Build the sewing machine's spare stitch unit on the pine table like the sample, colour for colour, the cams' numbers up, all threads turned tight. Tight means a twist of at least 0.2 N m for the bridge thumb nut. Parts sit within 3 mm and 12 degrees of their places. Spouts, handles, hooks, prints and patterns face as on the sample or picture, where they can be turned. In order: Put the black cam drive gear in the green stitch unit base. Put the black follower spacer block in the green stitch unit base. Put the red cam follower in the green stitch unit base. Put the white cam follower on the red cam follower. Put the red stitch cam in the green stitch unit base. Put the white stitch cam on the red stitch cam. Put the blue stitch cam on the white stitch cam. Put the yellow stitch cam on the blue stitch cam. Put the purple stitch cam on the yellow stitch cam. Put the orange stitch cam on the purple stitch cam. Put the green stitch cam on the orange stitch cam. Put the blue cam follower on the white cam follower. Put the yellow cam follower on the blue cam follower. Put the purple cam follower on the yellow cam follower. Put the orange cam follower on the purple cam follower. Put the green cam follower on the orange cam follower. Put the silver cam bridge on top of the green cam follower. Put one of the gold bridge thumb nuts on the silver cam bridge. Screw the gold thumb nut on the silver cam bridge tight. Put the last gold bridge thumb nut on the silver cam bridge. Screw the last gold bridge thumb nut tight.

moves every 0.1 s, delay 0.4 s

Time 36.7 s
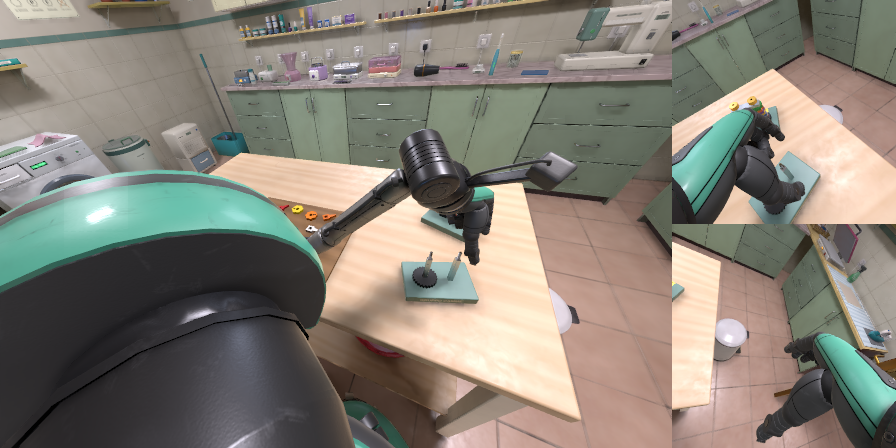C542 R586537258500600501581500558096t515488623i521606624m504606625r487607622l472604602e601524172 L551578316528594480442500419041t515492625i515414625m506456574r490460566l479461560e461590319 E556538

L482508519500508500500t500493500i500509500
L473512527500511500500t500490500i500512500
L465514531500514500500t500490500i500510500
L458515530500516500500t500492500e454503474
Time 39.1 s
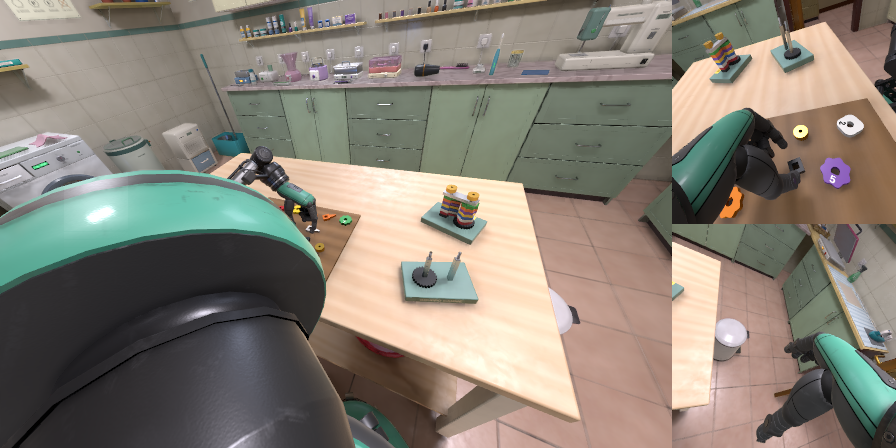C542 R586537258499600501581500558096t515488623i521606624m504606625r487607622l472604602e600524172 L459609366496594466401501515020t515478625i515429625m506456575r490460566l479461560e413569311 E556538

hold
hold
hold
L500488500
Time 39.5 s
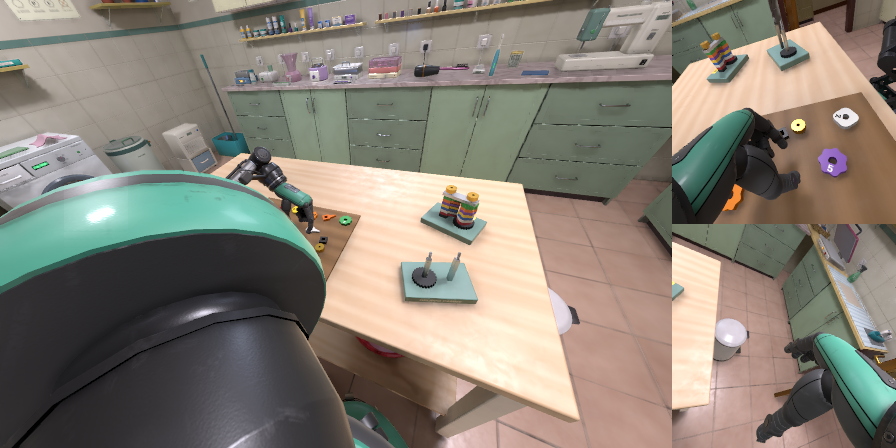C542 R586537258499600501581500558096t515488623i521606624m504606625r487607622l472604602e600524172 L457610367495594466401501516020t515478625i515429625m506456575r490460566l479461560e413569311 E556538

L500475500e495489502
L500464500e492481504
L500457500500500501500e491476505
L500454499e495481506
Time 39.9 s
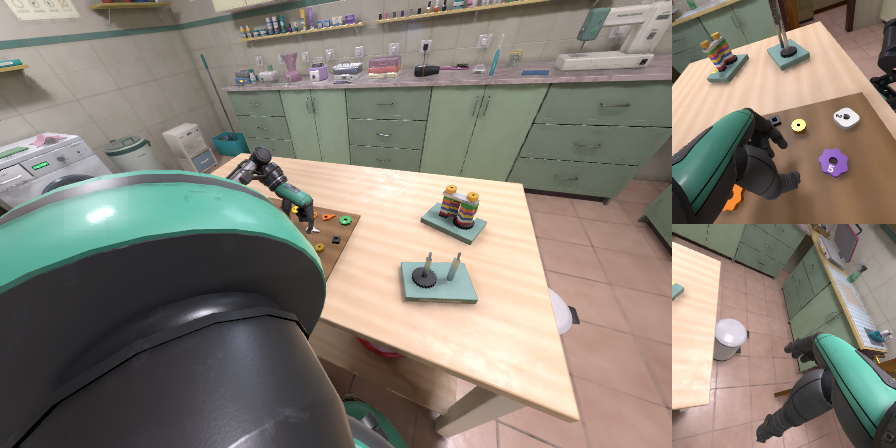C542 R586538258499600501581500558096t515488623i521606624m504606625r487607622l472604602e600524172 L458610367495594466401501516020t515478625i515429625m506456575r490460566l479461560e413569311 E556538

L500455499e497483506
L500461500e498483506
L500470500e499487505
L500483500
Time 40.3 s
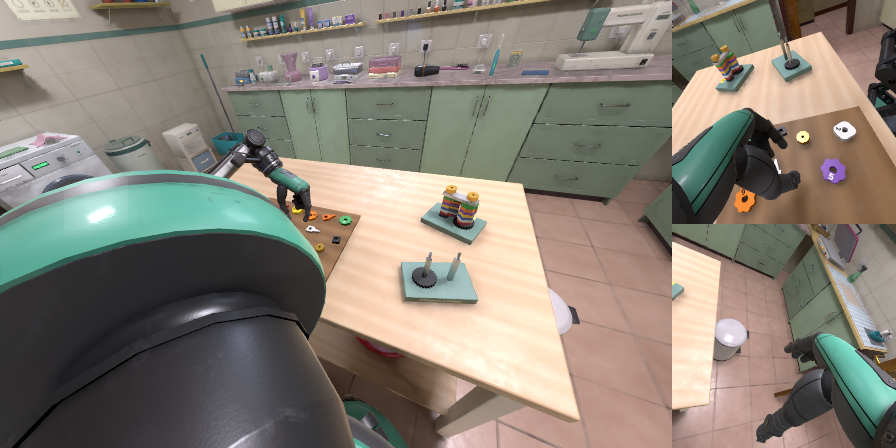C542 R586537258499600501581500558096t515488623i521606624m504606625r487607622l472604602e600524172 L457596367495594467401500516020t515478625i515429625m506456575r490460566l479461560e410562313 E556538

hold
hold
hold
hold
